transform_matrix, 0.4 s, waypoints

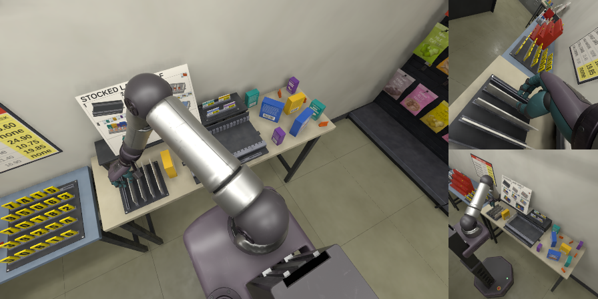R 500 330 59, 0 0 -100, 3 100 0, 13, tips 15 33 124, 24 61 125, 6 61 125, -9 40 66, -22 39 59. Base. Camera 3 123 901, 45 -24 -86, -47 -88 0
matrix: -0.999 0.035 0.004 0.500 0.035 0.999 0.000 0.330 -0.004 0.000 -1.000 0.059; gripper: 0.013; thumb: 0.015 0.033 0.124; index: 0.024 0.061 0.125; middle: 0.006 0.061 0.125; ring: -0.009 0.040 0.066; little: -0.022 0.039 0.059
base: 0.000 0.000 0.000

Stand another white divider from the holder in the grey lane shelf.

matrix: -0.999 0.035 0.005 0.501 0.035 0.999 0.000 0.329 -0.005 0.001 -1.000 0.035; little: -0.021 0.039 0.059
